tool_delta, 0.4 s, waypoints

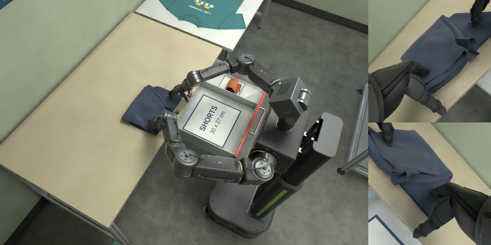R 33 1315 948, 11 99 -9, -95 13 29, 81, tips 13 -10 103, 18 89 104, 3 90 105, -11 90 102, -23 87 86. L -68 1311 757, 14 99 -4, 81 -14 -57, 81, tips 13 11 103, 18 -89 104, 3 -90 105, -11 -90 102, -23 -86 87. Base. Camera 2158, 4 86 52, 100 -5 0

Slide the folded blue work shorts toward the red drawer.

R466476502501500500500t500500500i500499500m500498500r500501499l500501499 L539513503500500500500t500500500i500499500m500500500r500500500l499499499 B500500500
